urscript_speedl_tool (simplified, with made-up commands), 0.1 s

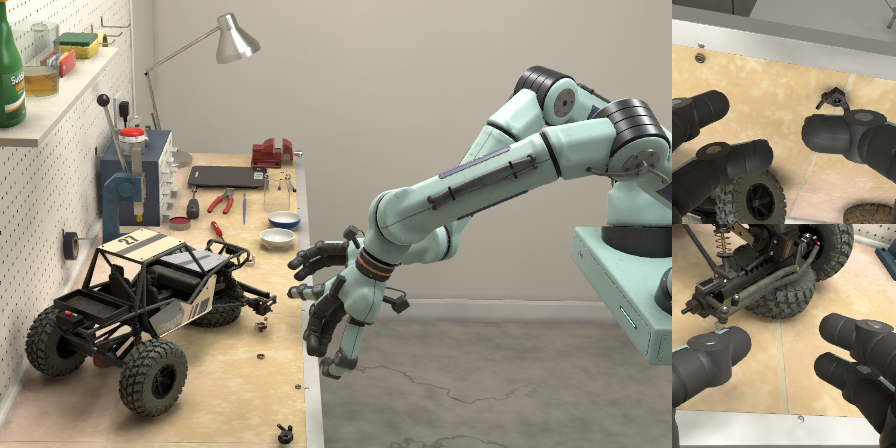R -38 769 1684, -90 41 16, 5 -25 97, 45, tips 0 -35 177, 15 33 178, -15 33 178. L 9 750 1331, -40 92 0, 24 11 -96, 33, tips 0 23 158, 15 -47 178, -15 -18 160. Camera 860, 2 36 93, 100 -4 0

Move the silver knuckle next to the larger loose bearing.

right: speedl(in_tool([-0.039, -0.173, 0.008, -0.07, 0.22, 0.01]), a=5)
right: rq_move(178)
right: set_thumb([0.000, 0.000, 0.000])
right: set_index([0.000, 0.000, 0.000])
right: set_middle([0.000, 0.000, 0.000])
left: speedl(in_tool([-0.002, 0.026, -0.029, 0.02, 0.06, -0.15]), a=5)
left: rq_move(200)
left: set_thumb([0.000, 0.000, 0.000])
left: set_index([0.000, 0.000, 0.000])
left: set_middle([0.000, 0.000, 0.000])
